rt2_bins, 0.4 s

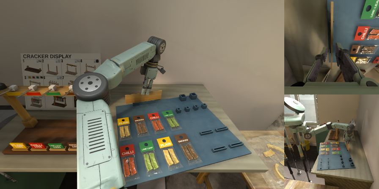R 771 -240 108, 2 21 -98, -99 12 0, 25. Base. Head -20 36. Camera 238 -30 494, 76 -28 -59, -34 -94 0

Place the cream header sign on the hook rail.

0 128 128 102 128 128 127 202 128 128 128 128 128
